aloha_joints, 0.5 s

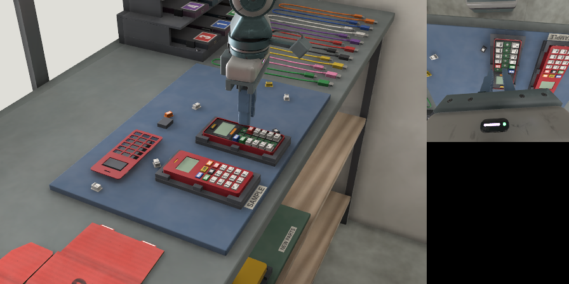R joints 12 33 24 106 -19 45 18, 551 53 65, 0 -1 -100, -7 100 -1, 19. Torso joints 482. Camera 302 816 556, 31 -76 -57, -92 -38 0
[0.214, 0.580, 0.422, 1.849, -0.336, 0.786, 0.320, 0.18, 0.482]

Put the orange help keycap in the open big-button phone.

[0.361, 0.787, 0.671, 1.572, -0.560, 0.984, -0.619, 0.17, 0.483]
